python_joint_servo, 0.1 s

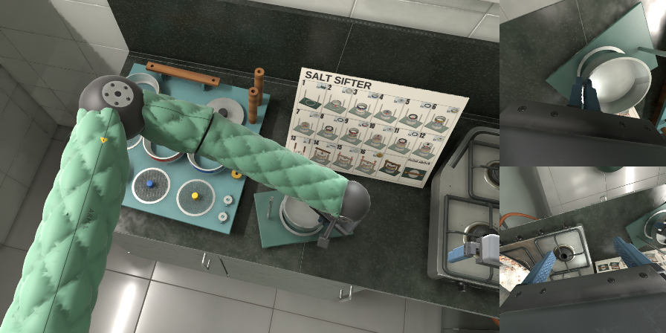R joints 102 82 -102 131 -89 89 -131, 548 -424 304, 0 0 -100, 0 100 0, 110. L joints 90 12 -113 106 81 -73 67, 623 -130 93, 4 8 -100, 47 88 9, 5. Torso joints 800. Camera 333 3 1088, 37 9 -93, 24 -97 0
right.servo_j([1.784, 1.426, -1.777, 2.289, -1.552, 1.554, -2.281])
right.gripper.move(0.110)
left.servo_j([1.573, 0.211, -1.967, 1.844, 1.416, -1.266, 1.175])
left.gripper.move(0.005)
torso.move(0.800)

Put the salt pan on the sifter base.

left.servo_j([1.561, 0.207, -1.974, 1.836, 1.399, -1.261, 1.179])
left.gripper.move(0.000)
